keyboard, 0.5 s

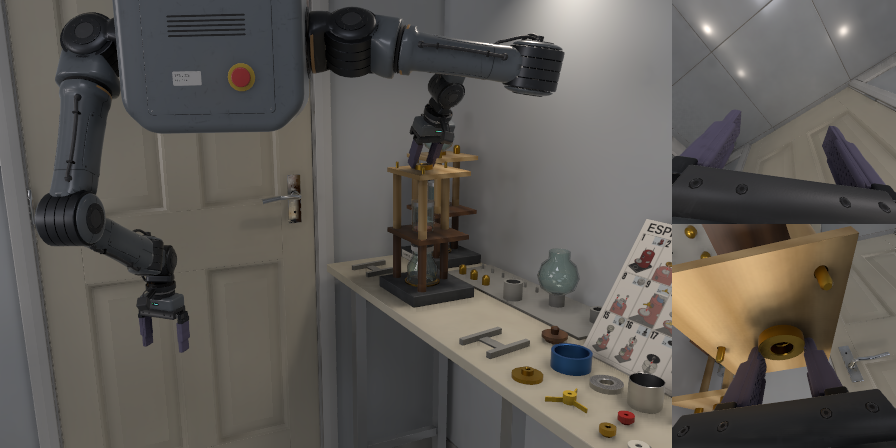R 215 207 1599, -20 86 46, -92 -1 -39, 44. L -423 611 1414, 0 100 0, -93 0 37, 94. Base. Camera 1357, 0 22 97, 100 2 0

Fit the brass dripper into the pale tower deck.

R> f3 z16
